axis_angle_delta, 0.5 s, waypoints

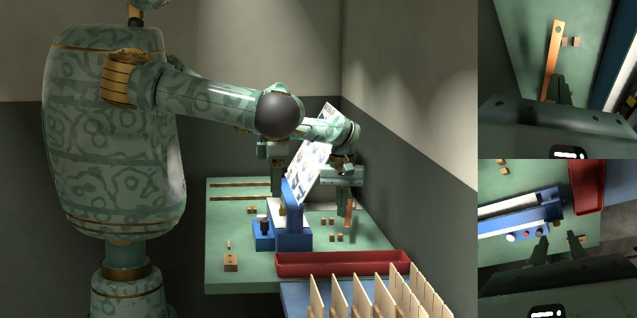R 366 -57 987, -1 0 -100, -1 -100 0, 38. L 555 111 881, 0 1 -100, -97 23 0, 1. Base. Camera 208 -1718 1425, 4 98 -21, 100 -5 -1

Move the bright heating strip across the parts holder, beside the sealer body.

right position: 0.0 0.0 0.0; rotation: 0.38 -0.64 0.66 0.7
left position: -2.3 0.1 12.4; rotation: 0.04 0.81 0.58 0.6; gripper: 0.0
base: 0.0 0.0 0.0
